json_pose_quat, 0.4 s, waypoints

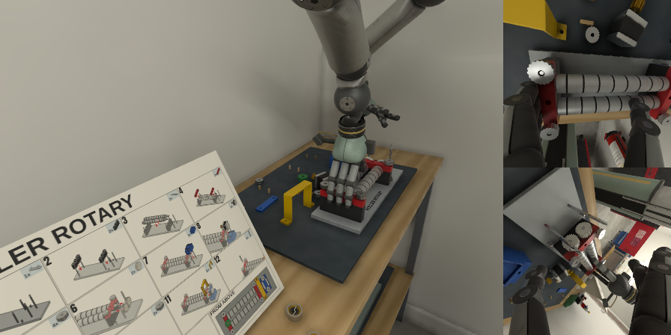R 435 -381 146, -37 70 -60, -68 23 69, 126, tips 0 -73 145, 23 99 133, 0 72 147, -23 103 129. L 417 -159 91, -2 -18 -98, -11 -98 19, 126, tips 0 75 145, 23 -74 147, 0 -74 147, -23 -73 146. Base. Camera 258 549 473, 50 -76 -43, -85 -52 -6
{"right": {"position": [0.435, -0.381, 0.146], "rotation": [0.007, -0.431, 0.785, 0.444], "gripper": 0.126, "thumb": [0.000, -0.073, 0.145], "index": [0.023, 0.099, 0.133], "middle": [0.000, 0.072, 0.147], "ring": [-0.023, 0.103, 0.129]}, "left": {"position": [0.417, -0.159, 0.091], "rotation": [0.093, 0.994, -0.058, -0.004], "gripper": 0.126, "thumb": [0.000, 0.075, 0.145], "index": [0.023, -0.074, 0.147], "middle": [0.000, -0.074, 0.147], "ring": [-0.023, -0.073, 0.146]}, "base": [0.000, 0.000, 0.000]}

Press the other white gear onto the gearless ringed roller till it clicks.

{"right": {"position": [0.472, -0.398, 0.153], "rotation": [-0.074, -0.323, 0.887, 0.322], "gripper": 0.098, "thumb": [0.000, -0.059, 0.145], "index": [0.023, 0.102, 0.129], "middle": [0.000, 0.055, 0.146]}, "left": {"position": [0.416, -0.159, 0.123], "rotation": [0.097, 0.993, -0.059, -0.005], "gripper": 0.124, "thumb": [0.000, 0.076, 0.145], "index": [0.023, -0.069, 0.149], "middle": [0.000, -0.066, 0.150], "ring": [-0.023, -0.068, 0.150]}}
